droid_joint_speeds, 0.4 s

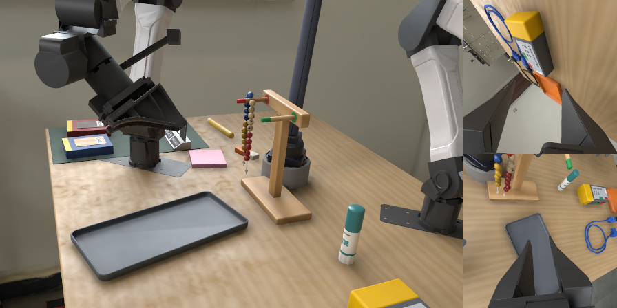R joints 2 -19 125 73 45 42, 210 -154 169, -2 71 -71, 66 54 53, 29. L joints -38 -34 143 35 45 -1, 294 331 117, 76 -30 -57, -10 82 -56, 75. Camera 866 146 440, -87 -27 -41, -32 95 6

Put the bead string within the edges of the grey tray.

[0.88, 0.48, -0.47, 0.11, 0.22, -0.11, 0.61, 0.00, 0.00, 0.00, 0.00, 0.00, 0.00, 0.00]
